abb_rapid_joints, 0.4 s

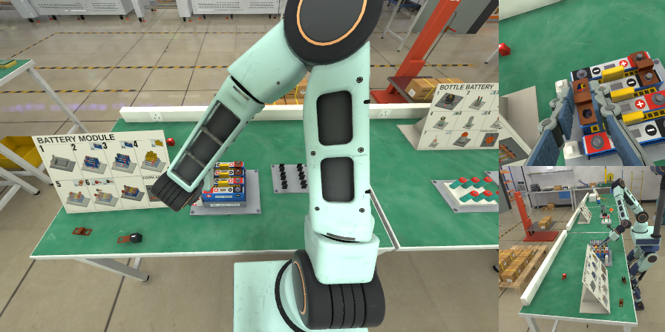R joints 1 36 67 138 79 -69 139, 399 263 970, 72 -2 -70, -3 -100 0, 23. Torso joints 359. Base. Camera -4 132 1489, 62 -3 -78, -4 -100 0
MoveAbsJ [0.6,36.2,67.1,137.9,78.6,-69.3,139.0], vmax, fine, tool0;
g_MoveTo 22.7;
Set_torso [359.1];
Set_base [0.0,0.0,0.0];

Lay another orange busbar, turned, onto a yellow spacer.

MoveAbsJ [0.1,37.0,66.2,138.0,77.6,-69.4,139.8], vmax, fine, tool0;
g_MoveTo 12.9;
Set_base [-0.1,0.0,0.0];
